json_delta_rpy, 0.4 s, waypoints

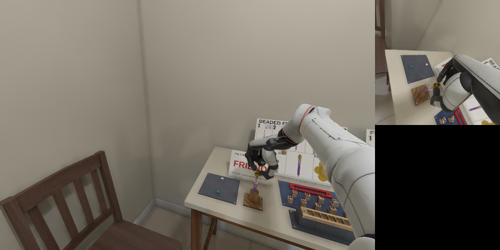R 607 -75 146, 0 -1 -100, 92 40 0, 6, tips 24 47 154, 25 87 157, 9 62 105, -14 57 94, -30 56 84. Base. Camera 34 164 540, 94 8 -32, 8 -100 0

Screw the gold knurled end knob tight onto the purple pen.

{"arm": {"position": {"x": 2.0, "y": 1.8, "z": 0.1}, "rotation": {"roll": 0.4, "pitch": 0.0, "yaw": 34.6}, "grip": 0.04, "thumb": {"thumb_x": 0.1, "thumb_y": 0.1, "thumb_z": 0.0}, "index": {"index_x": -0.1, "index_y": -0.5, "index_z": -0.2}, "middle": {"middle_x": -0.1, "middle_y": 0.5, "middle_z": 0.0}, "ring": {"ring_x": 0.0, "ring_y": 0.0, "ring_z": -0.7}, "little": {"little_x": 0.7, "little_y": 0.2, "little_z": -0.3}}}
